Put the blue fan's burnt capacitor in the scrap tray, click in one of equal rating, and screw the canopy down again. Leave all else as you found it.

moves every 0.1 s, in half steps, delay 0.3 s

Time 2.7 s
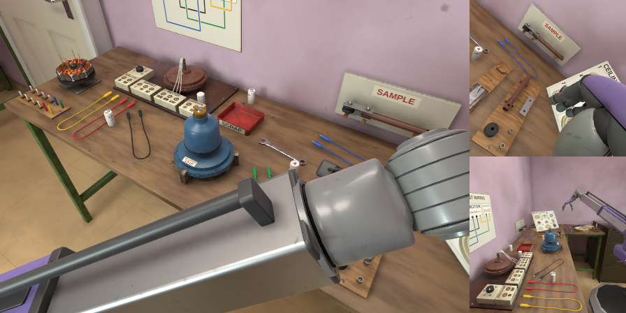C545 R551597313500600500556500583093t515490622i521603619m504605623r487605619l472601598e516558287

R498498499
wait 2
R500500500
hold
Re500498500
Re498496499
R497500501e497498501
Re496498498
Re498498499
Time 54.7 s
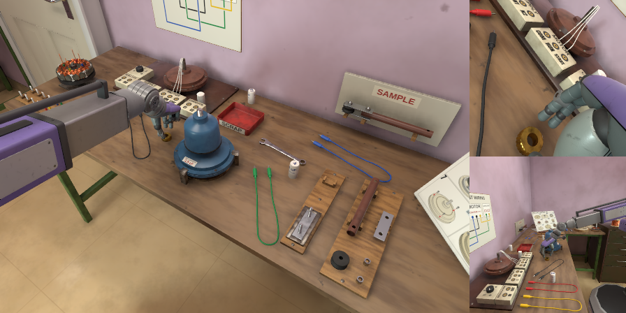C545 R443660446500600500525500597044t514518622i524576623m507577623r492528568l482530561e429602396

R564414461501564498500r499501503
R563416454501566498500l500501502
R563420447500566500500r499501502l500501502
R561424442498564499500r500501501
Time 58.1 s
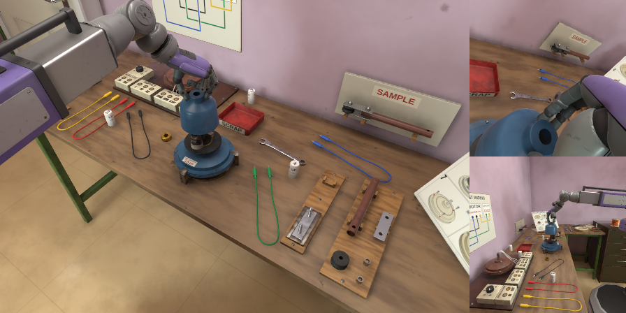C545 R474608419500600500597500525033t515521622i524568623m506569622r492529569l484530559e436561387

R549480439l500501499
R557522422r500500497
R552546418
R541560420
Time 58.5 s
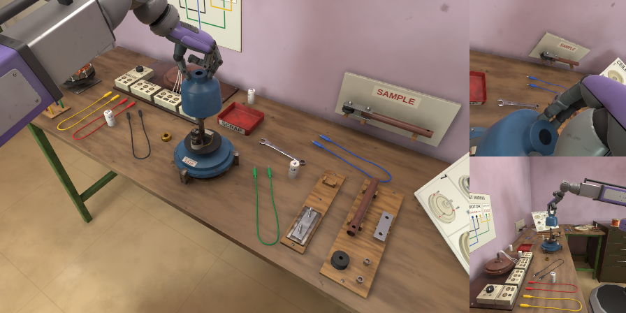C545 R480597412500600500597500525032t515521622i524568623m506569622r492528566l483531557e441551381

R532568424
R526576426
R520582430
R515586437
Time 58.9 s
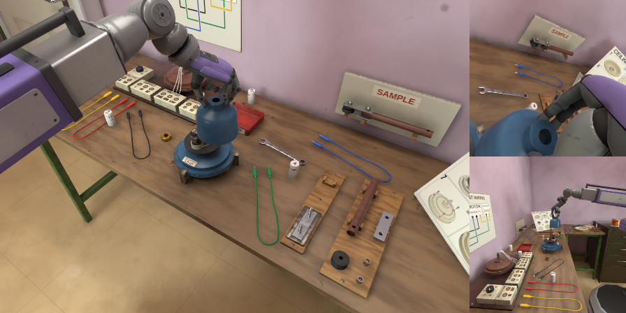C545 R489608396500600500597500525032t515521621i524568623m506569622r492528565l483531556e448561366

R510590443
R506594452
R503598460
R502590472
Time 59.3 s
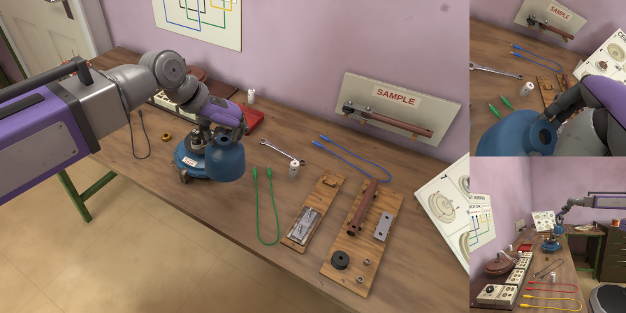C545 R493627383500600500597500525032t515522621i524568623m506569622r492528565l483531556e449576355

R501576483
R500556491
R500540496
R498524499
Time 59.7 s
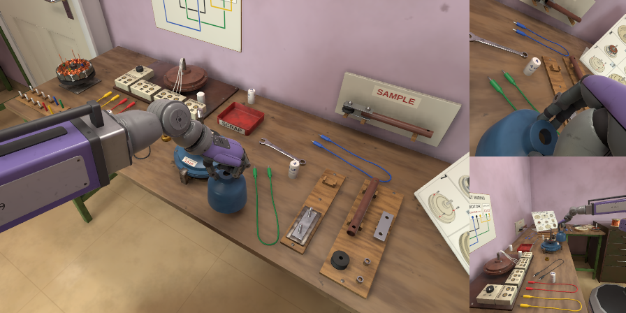C545 R493646377500600500597500525032t515522621i524568623m506569622r492528565l483531556e449591350

R498510499
hold
R501498498
hold
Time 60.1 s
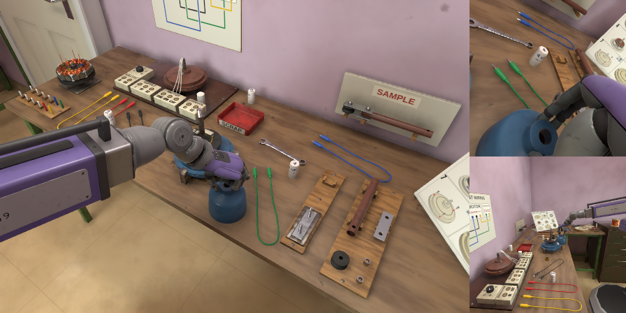C545 R493652377500600500597500525032t515521622i524568623m506569622r492528565l483531556e449596349

Rt502515496i499491498m500492497
R500498500500502500500t500505499i500497499m500497499r500500499
R500498500500504500500t500499500i500501500m500501500r500500499
R501498498500506500500r499500500
R501498498500506500500i500501500m500501500r499500500
R499498497500506500500t500499500i500501500m500501500r500500499
R498496499500504500500t500497500i500503500m500503500r501500500
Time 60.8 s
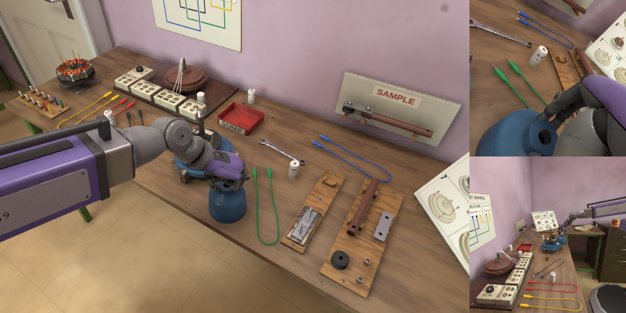C545 R493652377500600500597500523035t515520622i524569623m506570623r492528565l483531556e449596350

R500480500500504500500t500493500i499510500m500509500r500500503l500500504
R498460504500504500500t500494500r500501506l500500505
R487446520500514500500t500497500l499501510
R473440541500524500500t500501500l500500506
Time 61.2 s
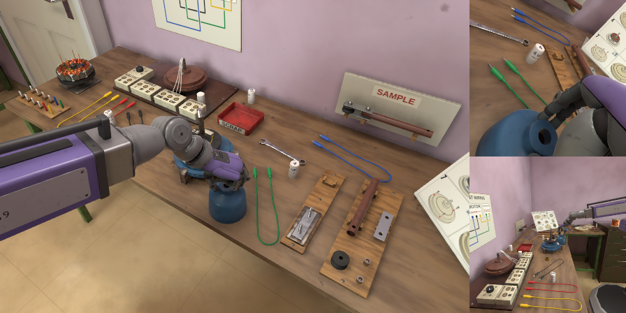C545 R493651377500600500598500520039t515518622i524572623m506572623r492528565l483531557e449595351

R462440560500538500500r499501503l500500503
R455444572500548500500r499501503l500500505
R451448579500556500500r499501503
R451454581500556500500r500501503
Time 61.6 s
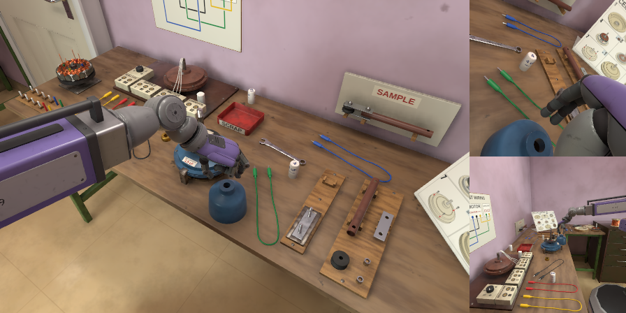C545 R489640383500600500600500507051t515514622i524580623m506580623r492529572l482531565e445586361

R450458583500556500500r500501503l500501502
R451466581500550500500l500501502
R455486572500540500500
R463508558499528502500
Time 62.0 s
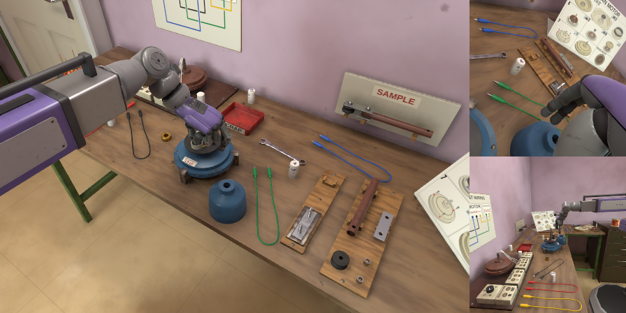C545 R480630399500600500595500469050t515515622i523580623m506580623r491531576l482531569e438578386

R479530532501514503500l501501501
R493540510
R501528498
R502510496500500500500
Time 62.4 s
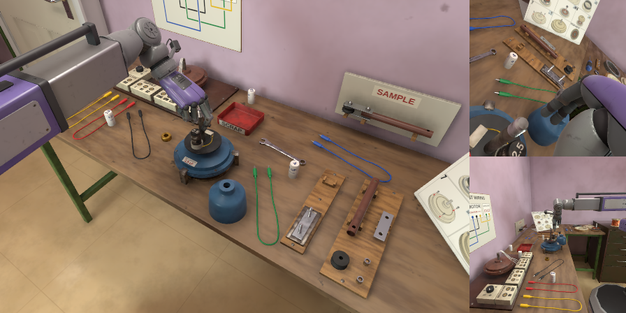C545 R471628413501600499584499445050t515515622i523580623m506580623r491531578l482532570e435579403

hold
hold
R501512498t500501500i500498500m500499500
R501526498t500504500i500495500m500495500
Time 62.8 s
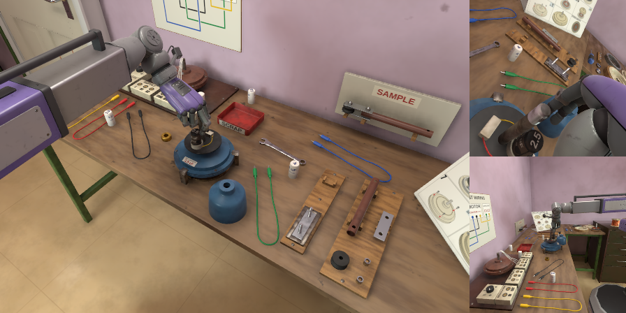C545 R471633414500600500583500444050t515515622i523580623m506580623r491532578l482532570e435582403

R501530498
R501526498
R501514498t500502500m500499500
hold
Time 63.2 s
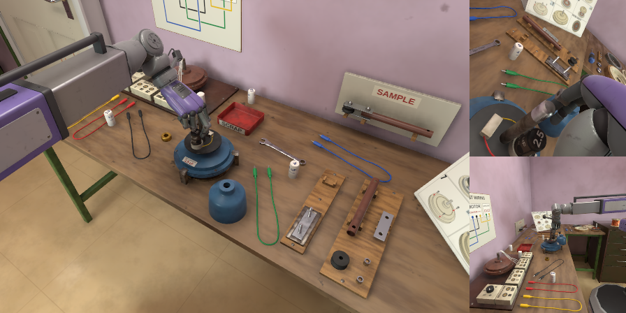C545 R471637414500600500583500445045t515517622i523577623m506577623r491532578l482532570e435586403

Rt500498500
Rt500505499i500496499m500496499r500499498l500500499
Rt500501500i500499500m500500501r500500499l500500501
Rt500504500i500497500m500497500l500500501
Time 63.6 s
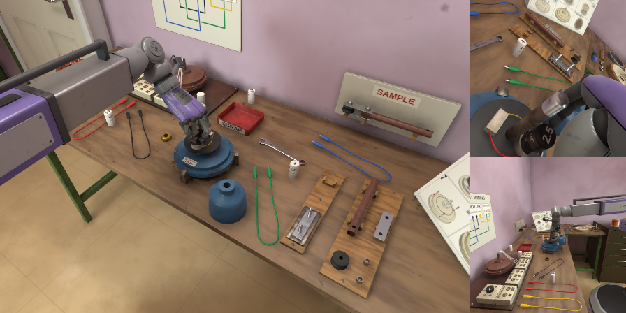C545 R471640414500600500583500445041t515519622i523575623m506575623r491532578l482532570e435587403

Rt500505501i500495501m500495501
Rt500509500i500491500m500491500
Rt500511500i500489500m500490500
Rt500504500i500494500m500494500
Rt500501499i500499499m500499499
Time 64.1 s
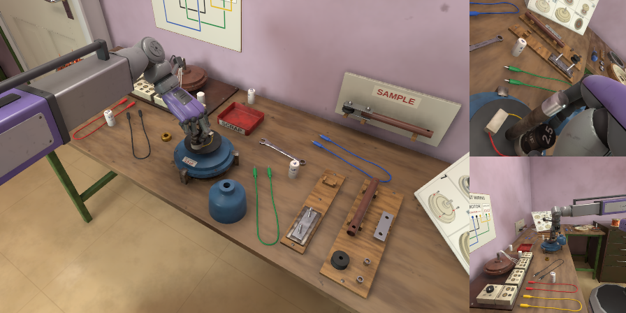C545 R471640414500600500583500445032t515524622i523571623m506570623r491532578l482532570e435587403

Rt501512495i499495498m500494497r500499497l501500498
Rt503524491i498489497m499489495r500499496l502499496
Rt503529488i498486496m499486494r500499496
Rt503527488i498486496r500499496l502500496
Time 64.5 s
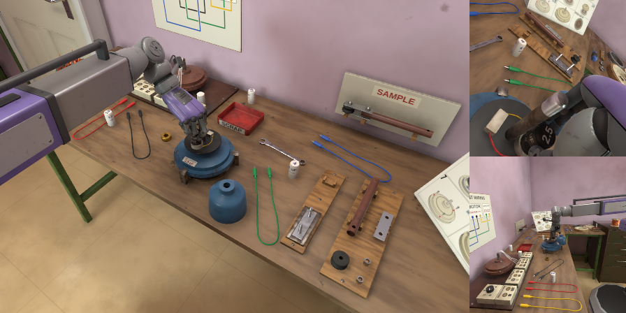C545 R471640414500600500583500445023t515527622i524565623m506565623r491532578l482532570e435587403

R502494496t503528488i498485496m500485494r500499496l502500496
R502490496t502520493i499489498m500489496r500499496
R502484496t502520492r500499496l501499496
R502480496t502524490i498488497m500488495r500499496l500499496
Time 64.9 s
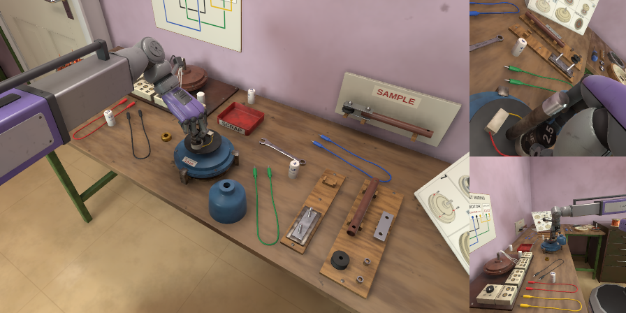C545 R471640414500600500583500445019t515530621i524564623m505564622r492530574l483531565e435587403

R499462497t503527488i497487496m500486494r500499496
R499442497t503528488i497486496r500499496l500500497
R501426498r500499496
R501414498500498500500r500500496l501501498
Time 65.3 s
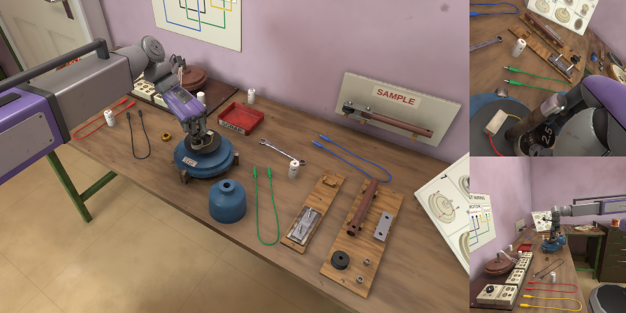C545 R471638414500600500583500444019t515530622i524563623m506564623r492529570l483530560e435584403

R500402500500490500500
R502392501500480500500
R506388507500472500500r500500497
R510388516500466500500
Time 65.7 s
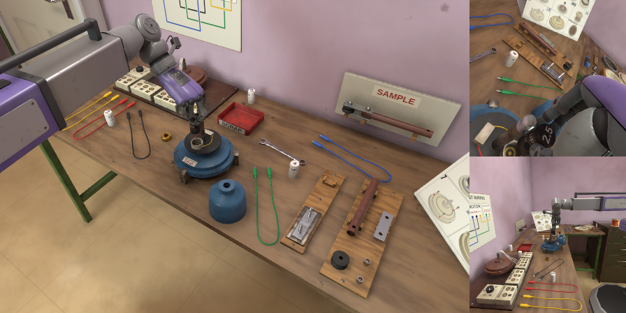C545 R471622414500600500584500446018t515530622i524563623m506564623r492528566l483531557e435570403

R520400533500460500500
R533422554500456500500
R542466572500454500500
R548516579500452500500
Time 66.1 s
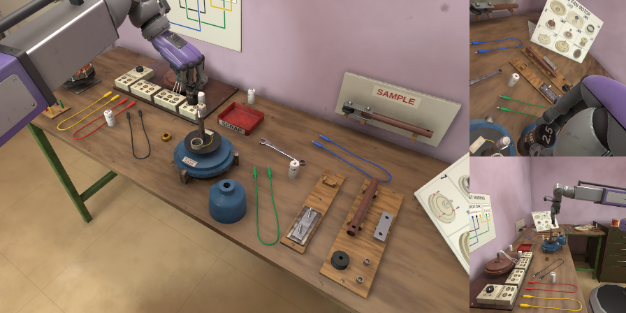C545 R472599417500600500593500464018t515530622i524563623m506564623r492528564l483531556e435551401

R549554577503450499500
R544576572503448499500
R539586566503448499500
R537592560502448501500
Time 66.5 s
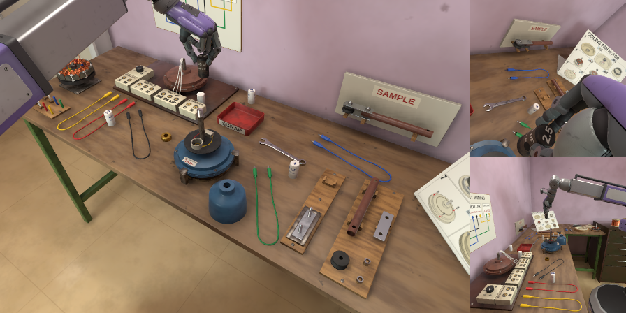C545 R481595431500600499600500497018t515530622i524563623m506564623r492528564l483531556e443551408

R535594555502450501500
R532596552502452501500
R531600549503452499500
R529602548503454499500
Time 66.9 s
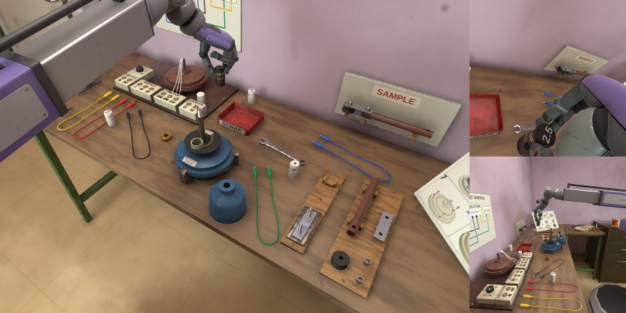C545 R489613445500600499594501534018t515530622i524563623m506564623r492528564l483531556e453566412

R528602545504460502500
R527604543502464501500
R522596534502470501500
R516580523502478501500
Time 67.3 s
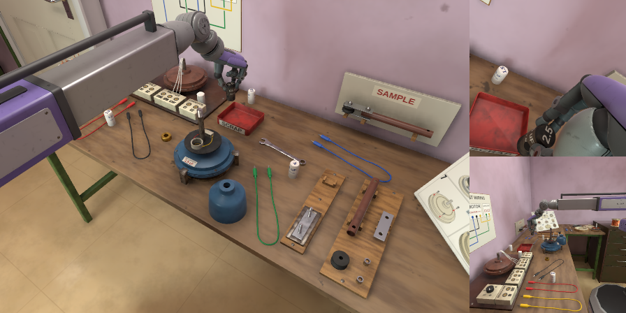C545 R496633456501600499578500562018t515530622i524563623m506564623r492528564l483531556e464584416

R509554513502488501500
R503526503
R500506500
hold
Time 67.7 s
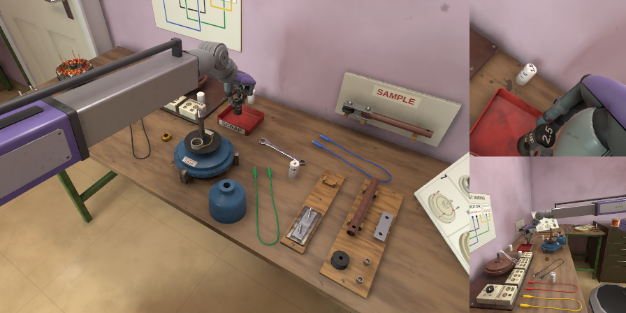C545 R500651463500600499565500576018t515530622i524563623m506564623r492528564l483531556e471598419

hold
hold
R499514497
R499530497
R499540497
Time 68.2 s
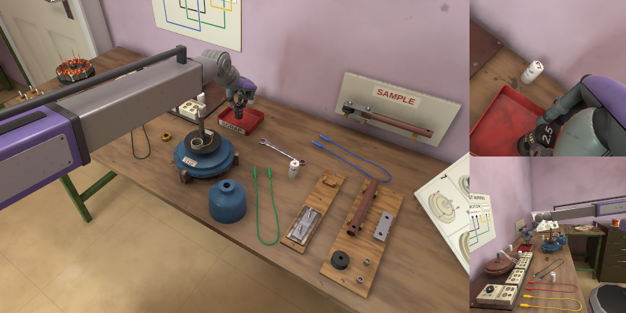C545 R500653463500600500564500577018t515530622i524563623m506564623r492528564l483531556e471599419

R499536497
R501520498
R501506498
hold
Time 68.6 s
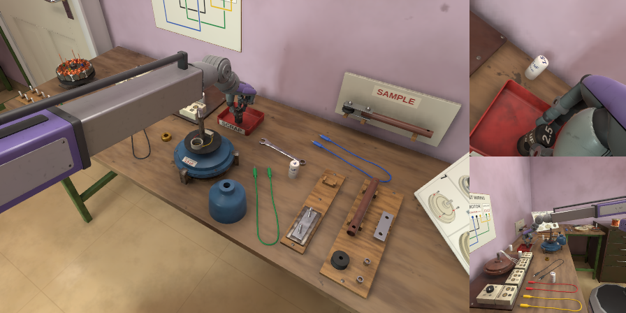C545 R500660463500600499564500577018t515530622i524563623m506564623r492528564l483531556e471606419

hold
Rt501515495i499493498m500493497r500500499
R499500497500504500500t500501500i500501500m500501500r500499500l500499500
R499500497500506500500t500499500r499500500l499500500
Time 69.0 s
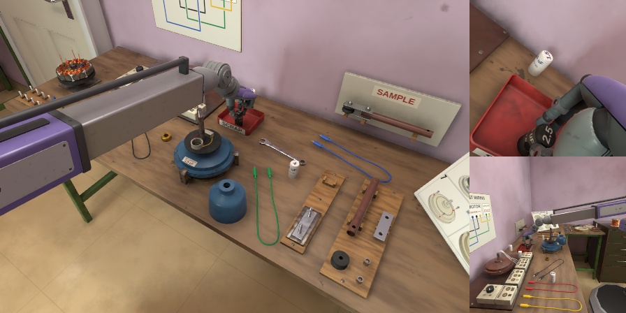C545 R500661463500600500564500577018t515530622i524563623m506564623r492528564l483531556e471606419

R499500497500506500500r500500499l500501500
R499500497500504500500t500499500i500501500m500501500r500501500l500501500
R499500497500504500500l501500500
R499498497500506500500t500496500i500505500m500505500r500500501l501500501
R501494498500506500500t500492500i499509500m500509500r500500505l500500505
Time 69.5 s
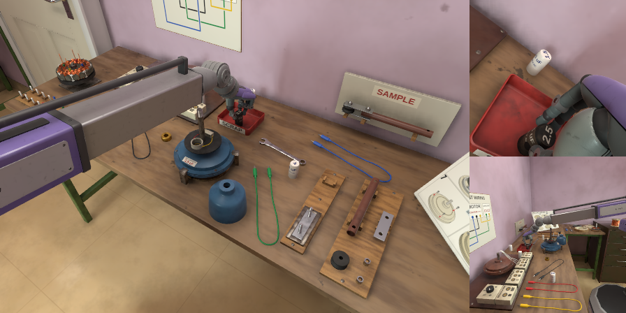C545 R500661463500600500567500574022t515528622i524565623m506565623r492528564l483531556e470607420

R501476498t500490500i499511500m500511500r499501509l499500507
R497458497i500509500l499501510
R477444498500504500500i500505500r499502508
R452442500500508500500l500501506
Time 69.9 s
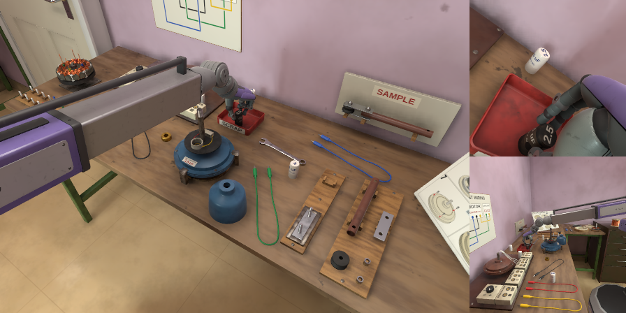C545 R500661463500600500570500572034t515523622i524571623m506572623r492528567l483531558e470605420

R423452501500512500500l500501502
R403462500500514500500r500501502l500500504
R394472503500516500500l500500502
R392478502500518500500l500500502
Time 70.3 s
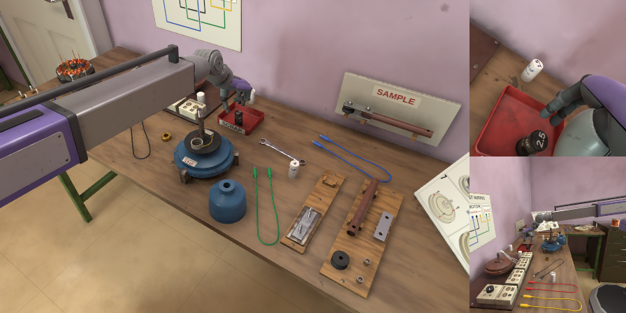C545 R493651464500600500572500569046t515517622i524578623m506578623r491530577l482532567e460596421

R392484502500522500500l500500501
R390486501500522500500
R391488504500522500500
R389490503499524502500
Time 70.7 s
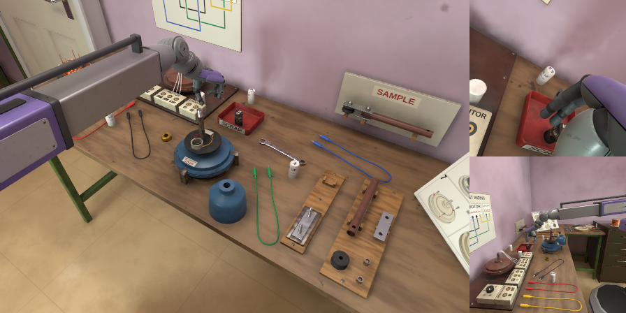C545 R472646465501600500580500560046t515517622i524578623m506578623r491531578l482532570e438592422

R390494501499524502500
R390496501500524500500
R392498502500524500500
R392500502499524502500
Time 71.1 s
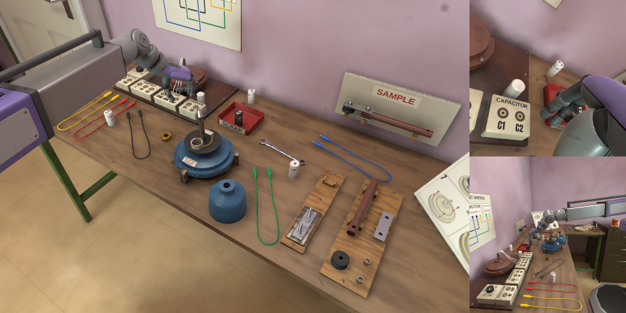C545 R449644466500600500589500545046t515517622i524578623m506578623r491531578l482532570e416591426

R392504502499522502500
R392506502500520500500
R390508501500520500500
R392512502499520502500
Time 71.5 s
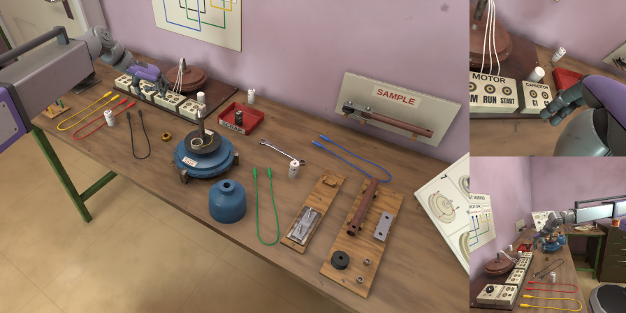C545 R426644467500600500596500529046t515517622i524578623m506578623r491531578l482532570e394591431

R394520503499518502500
R401528501499514502500
R425536501499510502500
R452536500499508502500
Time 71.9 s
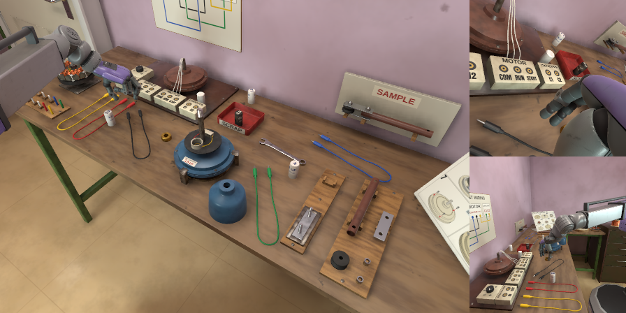C545 R403647468501600500599499514046t515517622i524578623m506578623r491531578l482532570e373594435

R477522498
hold
hold
hold
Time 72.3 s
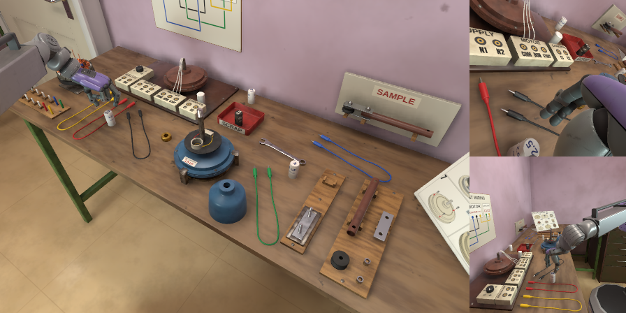C545 R389654468500600500600500507046t515517622i524578623m506578623r491531578l482532570e363600438

hold
hold
R505516494t500503500i500497500m500497500
R508532488t500507499i500496500m500496499r500500499
R508538488t500501500i500499500m500498500
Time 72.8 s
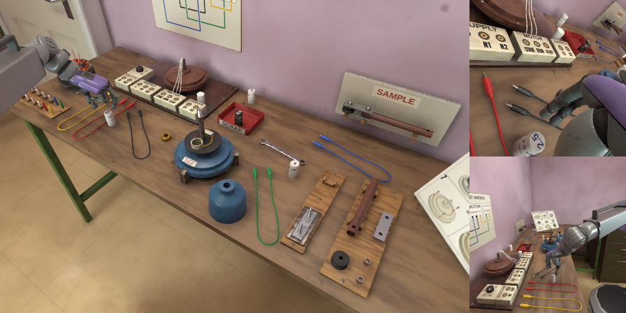C545 R388654468500600500600500507046t515517622i524578623m506578623r491531578l482532570e363600438

R505532494t500502500i500498500m500498500
R502520496t500499500i500501500m500500501
hold
Rm500501500
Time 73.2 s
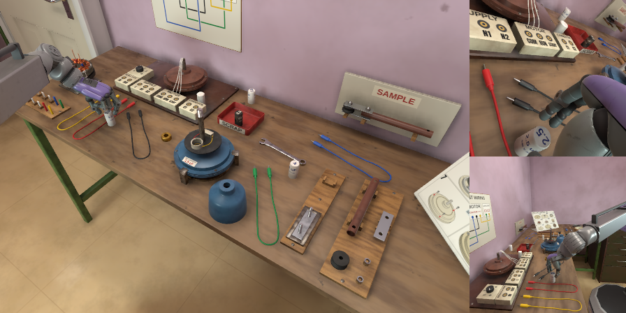C545 R390662467500600500600500507040t515520622i524575623m506575623r491531578l482532570e364606436

hold
R501498498
Rt500503501i500496500m500495500
Rt500506501i500492500m500491500
Rt500509500i500489500m500488500
Rt500511500i500490500m500494500
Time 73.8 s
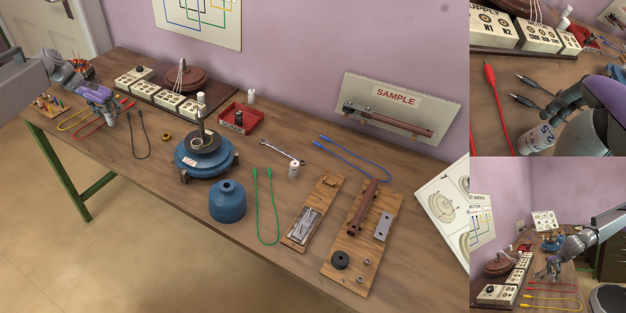C545 R390663467500600500600500507040t515520622i524575623m506575623r491531578l482532570e364607436

Rt500505500m500495500
Rt500500499i500498499m500498499
Rt501510496i499493499m500492497r500499498l501500499
Rt503523491i498488497m499488495r500499496l501499497
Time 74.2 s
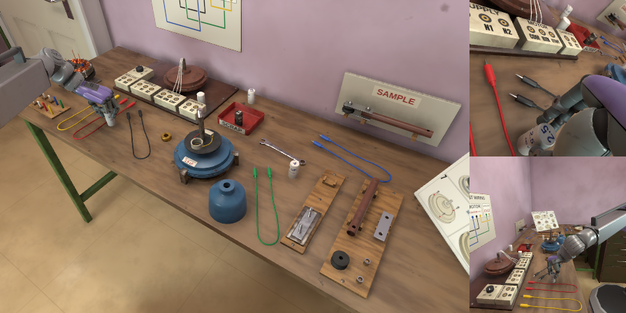C545 R389663467500600500600500507022t515528623i524565623m506565623r491531578l482532570e364607436

Rt504530487i498485496m499485494l502499496
Rr500499496l502499496
R502486496t503529488i498484496m500486494r500499496l502500496
R502464495r500499496l501500496
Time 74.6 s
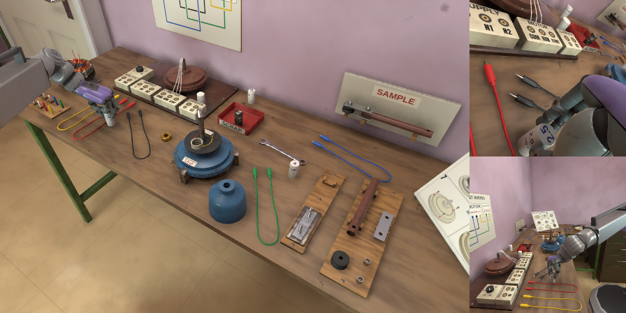C545 R389663467500600500600500507019t515529621i524563623m506562622r492531575l482531567e364607436

R513446480500506500500i497483495m500485493r500499496l501499496
R531436455500512500500i497485495r500499496l501499496
R548436436500516500500r500499496
R560440426500520500500r500499496l500500498
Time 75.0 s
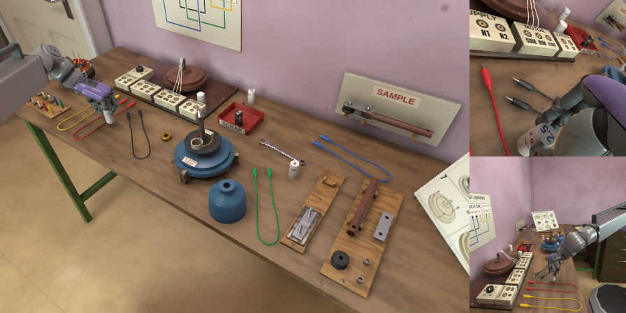C545 R390657465500600500600500506018t515529622i525562623m507562623r492530572l484531562e365602435

R567446425500522500500r500499496
R573450425501524498500
R578454428499528497500t504529487r500500496l500501499
R581456431498528499500
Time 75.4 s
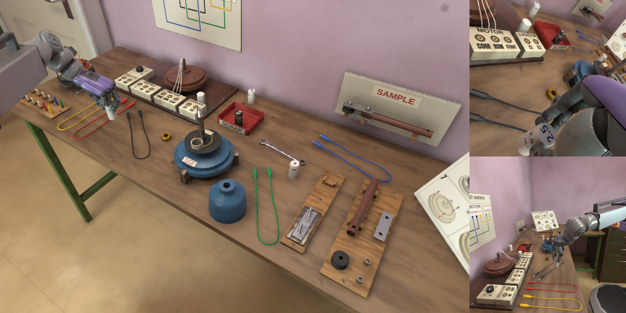C545 R402645451500600500600500493018t515529622i525563623m507562623r492528568l483530559e375591424

R584460435500528500500
R588462436500528500500
R589464439498528499500
R591466444498528499500
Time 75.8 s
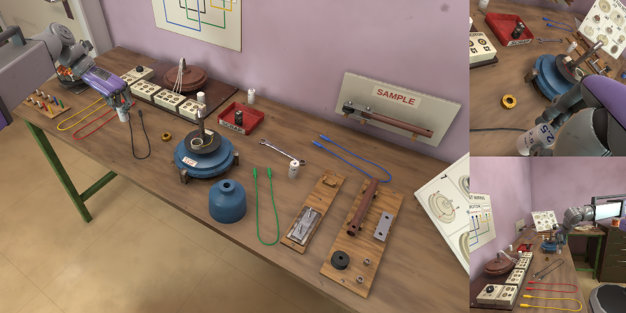C545 R418636437500600500596500473018t516529622i525563623m507562623r492528565l483531557e388584415

R596468447498526499500r500501498l501500500
R599470450500524500500
R602474454501520498500
R604478459499516497500
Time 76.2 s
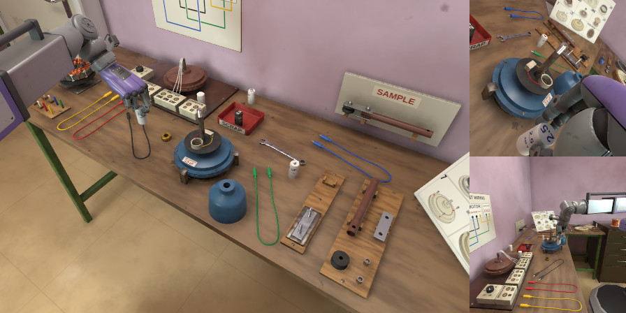C545 R437629425500600500589500455018t516529622i525563623m507562623r492528565l483531557e405578410

R606484464499510497500t503526489i497486496m498487494
R603494470t504527488i497485496m498486494
R587512478t504529488i496484496
R554532487500500500500
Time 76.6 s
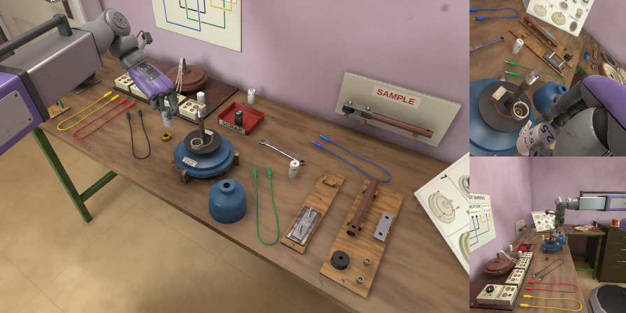C545 R458625417500600500583500445018t516529622i525563623m507562623r492529564l483531556e424575405

R525544494
R508546497
R501534498
R499514497
